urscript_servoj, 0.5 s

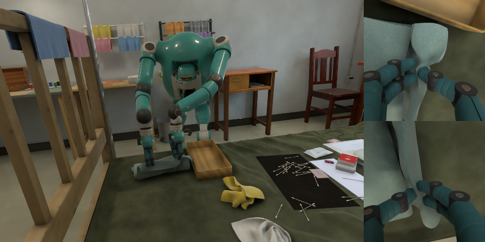R joints 73 15 -15 44 23 -72 1, 647 -141 93, 17 5 -98, 94 30 18, 2, tips 0 -19 143, 12 -3 145, -12 4 143. L joints 84 9 -59 42 45 -70 -99, 584 -9 91, 14 4 -99, 86 49 14, 1, tips 0 -1 140, 12 -20 146, -12 -17 145. Torso joints 351. Base. Camera 1486 151 597, -94 -14 -32, -12 99 -6
servoj([1.2711, 0.2568, -0.2615, 0.7594, 0.3962, -1.2591, 0.0254]) # right
rq_move(251) # right
set_thumb([0.000, -0.019, 0.143]) # right
set_index([0.012, -0.003, 0.145]) # right
set_middle([-0.012, 0.004, 0.143]) # right
servoj([1.4732, 0.1645, -1.0343, 0.7299, 0.7812, -1.2275, -1.7335]) # left
rq_move(254) # left
set_thumb([0.000, -0.001, 0.140]) # left
set_index([0.012, -0.020, 0.146]) # left
set_middle([-0.012, -0.017, 0.145]) # left
set_torso([0.351])
set_base([0.000, 0.000, 0.0000])

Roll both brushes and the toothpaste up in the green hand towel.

servoj([1.1500, 0.2910, -0.2619, 0.9971, 0.3842, -1.3385, 0.0675]) # right
rq_move(255) # right
set_thumb([0.000, 0.005, 0.132]) # right
set_index([0.012, -0.022, 0.133]) # right
set_middle([-0.012, -0.010, 0.136]) # right
servoj([1.4281, 0.2141, -1.0608, 0.9232, 0.7269, -1.2948, -1.6155]) # left
rq_move(255) # left
set_thumb([0.000, -0.018, 0.129]) # left
set_index([0.012, 0.002, 0.137]) # left
set_middle([-0.012, 0.002, 0.137]) # left
